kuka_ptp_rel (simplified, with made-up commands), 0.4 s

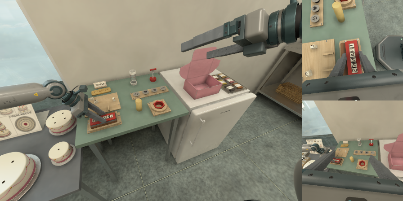R joints 76 61 -21 141 -92 88 66, 496 -239 432, 73 47 -50, 32 -88 -35, 128. L joints 94 49 -108 105 -75 49 -32, 610 168 60, 9 -49 -87, -98 -18 0, 47. Torso joints 694. Base. Camera 137 -16 576, 73 -13 -67, -18 -98 0

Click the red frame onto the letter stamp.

L: PTP_REL {A1 0.04, A2 0.02, A3 0.12, A4 -0.10, A5 0.22, A6 0.20, A7 -0.13}
L: GRIP(57.8)
